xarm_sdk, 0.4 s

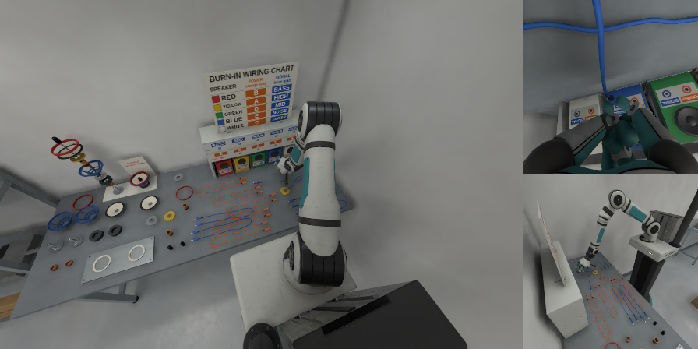R 650 -197 56, 60 -4 -80, 77 30 57, 23, tips 0 34 67, -12 14 90, 12 9 143, -9 5 141, 17 5 83. Base. Camera 13 160 919, 57 -20 -80, -33 -94 0
arm.set_servo_cartesian([649.9, -196.9, 55.5, 144.5, 12.2, 102.8])
arm.set_gripper_position(126)
arm.move_thumb(0.0, 33.9, 67.1)
arm.move_index(-11.5, 13.8, 89.9)
arm.move_middle(12.3, 9.2, 143.1)
arm.move_ring(-8.7, 4.7, 141.2)
arm.move_little(16.8, 4.7, 82.8)
base.move(0.0, 0.0, 0.0)

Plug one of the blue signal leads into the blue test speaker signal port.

arm.set_servo_cartesian([674.4, -199.3, 44.2, 143.5, 10.5, 102.1])
arm.set_gripper_position(40)
arm.move_thumb(0.0, 30.2, 96.6)
arm.move_index(5.9, -2.1, 23.6)
arm.move_middle(4.8, 6.8, 139.8)
arm.move_ring(0.4, 3.8, 137.2)
arm.move_little(-4.7, 4.8, 19.5)
base.move(-0.1, 0.0, 0.0)
